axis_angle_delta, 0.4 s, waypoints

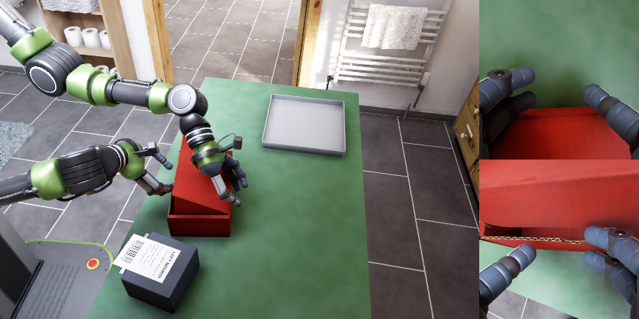R 584 14 88, 57 32 -76, 23 -95 -23, 40, tips 0 -29 145, 12 30 147, -12 28 147. L 756 -20 82, 54 -15 -83, -4 -99 15, 40, tips 0 29 146, 12 -28 147, -12 -27 146. Base. Camera 806 -577 737, -6 71 -70, 100 8 0

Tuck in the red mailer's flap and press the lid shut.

right position: -0.1 0.0 -0.5; rotation: 0.30 0.95 0.11 0.6; gripper: 4.0; thumb: 0.0 0.0 0.0; index: 0.0 0.3 0.1; middle: 0.0 0.1 0.0
left position: -1.5 1.4 4.5; rotation: -0.58 0.79 -0.19 13.7; gripper: 4.0; thumb: 0.0 -0.1 0.0; index: 0.0 0.0 0.0; middle: 0.0 -0.1 0.1
base: 0.0 0.0 0.0
